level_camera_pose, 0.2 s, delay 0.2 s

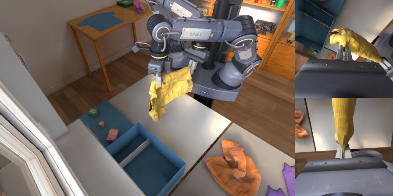R 182 555 698, -21 96 -19, -70 -1 72, 4. L 23 472 538, 0 100 1, 38 -1 93, 5. Base. Camera 814, -4 72 69, 100 6 0
R546639425479596481430499572004 L506618385500600501538499593005 B500500500

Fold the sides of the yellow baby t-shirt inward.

R547630426486598488431499572002 L505619384500600501555499583003
